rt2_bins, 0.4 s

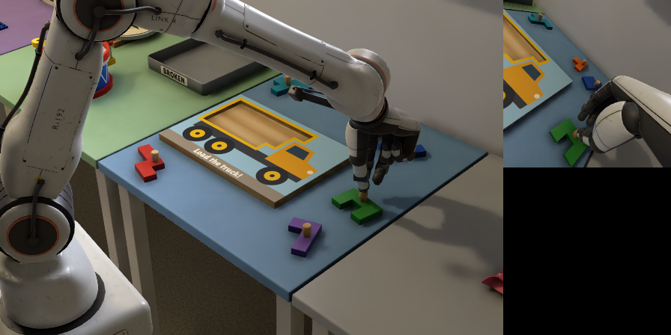R 639 -123 58, -3 -1 -100, 92 39 -3, 13, tips 21 49 176, 34 83 178, 9 84 177, -14 58 87, -31 56 79. Base. Camera -196 -945 870, 47 68 -56, 81 -59 -2

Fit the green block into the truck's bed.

0 128 128 128 128 128 128 209 128 128 128 128 128 128 128 129 128 128 128 130 129 128 130 128 128 128
